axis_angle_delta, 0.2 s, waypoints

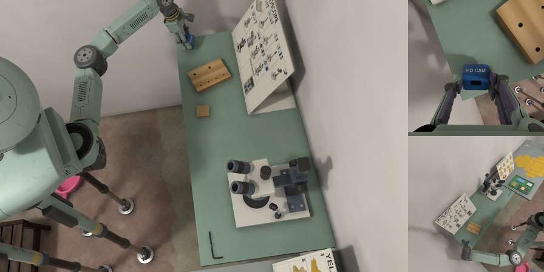R 765 388 55, 20 -17 -97, -65 -76 0, 45. Base. Camera 459 -617 1295, 11 41 -90, 88 -46 -10

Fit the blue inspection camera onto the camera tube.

position: -0.2 -1.7 5.0; rotation: 0.00 0.00 1.00 1.5; gripper: 3.4
